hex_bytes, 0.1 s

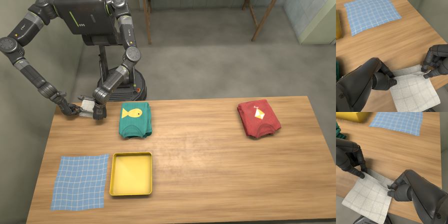R -578 1050 507, 45 81 37, -4 44 -90, 0, tips 14 41 125, 16 54 126, 6 45 63, -10 43 56, -22 42 51. L -469 1044 481, -42 81 42, 5 -44 90, 0, tips 14 -39 125, 17 -52 126, 7 -45 63, -10 -43 56, -22 -42 51. Base. Camera 1074, -1 91 42, 100 1 0

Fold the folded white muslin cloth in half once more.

800800800800800800FFF8008008008008008008008008008008008008008008007FF8077FE800800800FED800800800800800800800800800800800800800800800800800800
